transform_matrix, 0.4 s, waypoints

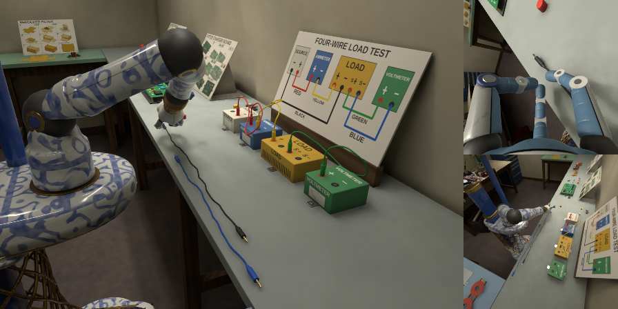R 395 328 49, 0 79 -61, -1 -61 -79, 16, tips 0 -13 128, 15 9 146, -15 8 146. Base. Camera 137 -855 474, 36 83 -43, 92 -40 0
matrix: 1.000 -0.010 0.005 0.395 -0.010 -0.610 0.792 0.328 -0.005 -0.792 -0.610 0.049; gripper: 0.016; thumb: 0.000 -0.013 0.128; index: 0.015 0.009 0.146; middle: -0.015 0.008 0.146
base: 0.000 0.000 0.000

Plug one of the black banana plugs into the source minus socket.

matrix: 1.000 -0.007 0.002 0.400 -0.005 -0.604 0.797 0.371 -0.004 -0.797 -0.604 0.024
